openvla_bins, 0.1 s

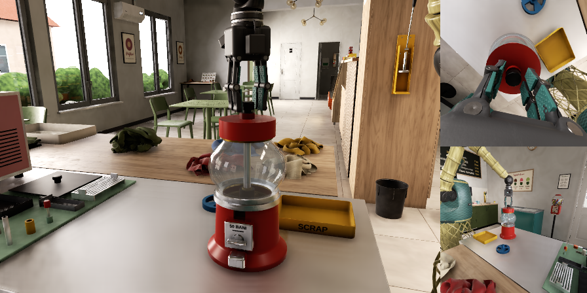R 57 -94 672, 2 97 24, 95 -10 30, 41. Base. Camera 415, -2 -97 -24

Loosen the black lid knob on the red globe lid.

128 128 128 130 170 139 94 128 128 128
